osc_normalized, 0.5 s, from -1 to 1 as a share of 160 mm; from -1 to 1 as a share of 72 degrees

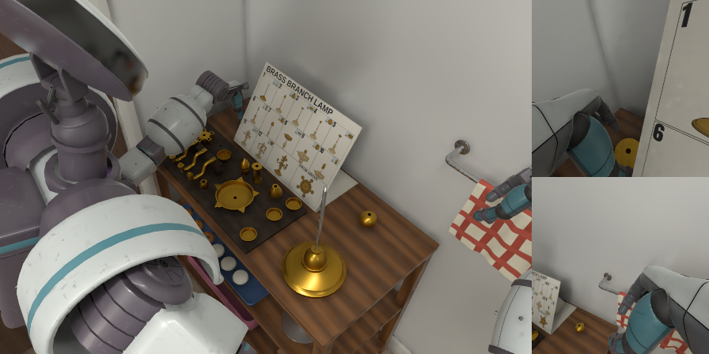R 667 -310 445, -13 49 -86, 96 28 1, 21, tips 22 29 153, 22 87 155, 9 54 93. L 666 596 54, 31 -14 -94, -47 -88 -3, 45, tips 22 -13 153, 22 -103 154, 8 -55 93. Base. Camera 13 -527 1117, 38 56 -74, 83 -55 0

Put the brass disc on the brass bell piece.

[0.000, 0.000, 0.000, 0.000, 0.000, 0.000, 0.65, 0.000, 0.000, 0.000, 0.000, 0.000, 0.000, 0.000, 0.000, 0.000, 0.039, -0.019, -0.180, -0.002, 0.002, 0.000, 0.23, 0.000, 0.000, 0.000, 0.000, 0.000, 0.000, 0.000, 0.000, 0.000, 0.000, 0.000, 0.000]
